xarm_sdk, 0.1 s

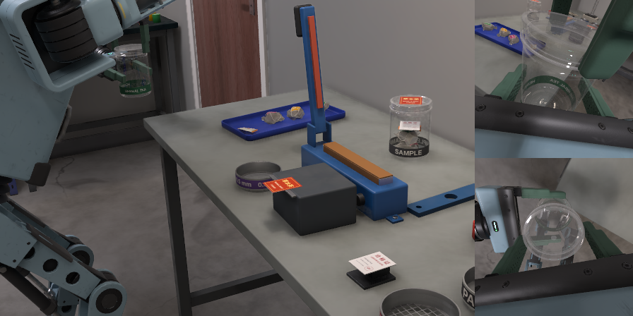R 344 109 203, -1 -1 -100, 52 -86 0, 86. L 346 104 131, 25 -95 -21, -97 -26 1, 81. Base. Camera -311 -1431 527, 49 79 -37, 83 -55 -6
right.set_servo_cartesian([343.5, 108.8, 203.1, 179.8, 0.5, 31.0])
right.set_gripper_position(667)
left.set_servo_cartesian([345.6, 103.7, 130.7, 176.2, -78.0, -71.2])
left.set_gripper_position(625)
base.move(0.0, 0.0, 0.0)

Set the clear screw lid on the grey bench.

right.set_servo_cartesian([343.5, 109.8, 203.8, 180.3, 0.3, 58.5])
right.set_gripper_position(642)
left.set_servo_cartesian([345.2, 102.7, 130.7, 177.5, -78.0, -72.7])
left.set_gripper_position(580)
base.move(0.0, -0.1, 0.0)
